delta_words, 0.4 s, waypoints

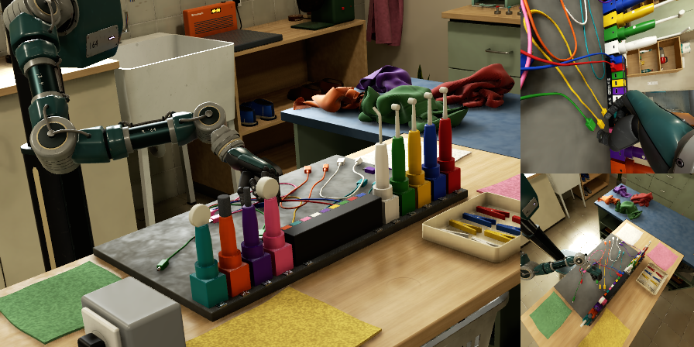R -55 645 1541, -7 82 -57, 99 -2 -15, 13, tips 15 27 124, 15 67 126, 6 43 73, -10 40 66, -21 39 60. Base. Camera 710, -3 34 94, 100 8 0

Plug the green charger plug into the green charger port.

R left 4 down 36 away 1 cw 2 tipright 1 close 1t499500500i500500499m500500500r500500499l500500500
